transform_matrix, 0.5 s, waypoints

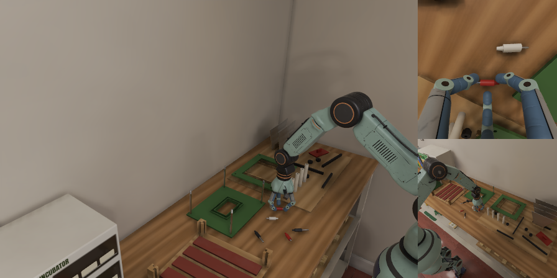R 515 -117 842, 0 0 -100, 100 8 0, 35, tips 0 -26 146, 22 13 146, -22 13 146. Base. Camera 68 1031 1739, 53 -73 -44, -80 -60 2
matrix: -0.082 0.997 -0.002 0.515 0.997 0.082 -0.003 -0.117 -0.003 -0.002 -1.000 0.842; gripper: 0.035; thumb: 0.000 -0.026 0.146; index: 0.022 0.013 0.146; middle: -0.022 0.013 0.146
base: 0.000 0.000 0.000

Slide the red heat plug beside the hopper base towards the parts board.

matrix: -0.082 0.997 -0.001 0.515 0.997 0.082 -0.003 -0.117 -0.003 -0.001 -1.000 0.835; gripper: 0.027; thumb: 0.000 -0.022 0.146; index: 0.018 0.011 0.146; middle: -0.018 0.011 0.146
